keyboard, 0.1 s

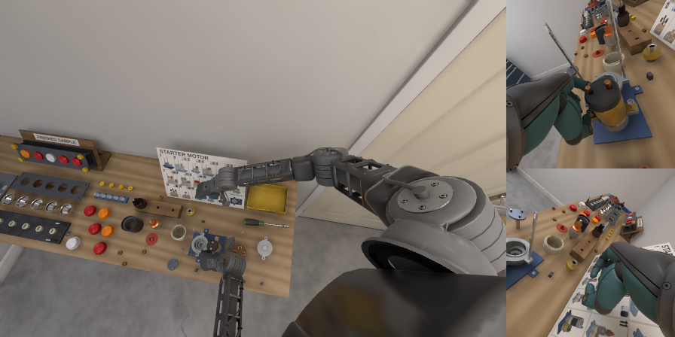R -198 854 258, 0 100 -1, -100 0 3, 5, tips 18 32 106, 18 62 108, 6 43 74, -10 40 66. L -180 961 24, -2 99 15, 99 0 10, 0, tips 10 -39 106, 26 -55 108, 6 -44 70, -10 -41 62. Base. Camera 1027, 0 90 43, 100 0 0

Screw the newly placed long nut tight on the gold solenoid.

L> thumb 2 1 0 index -1 -1 0
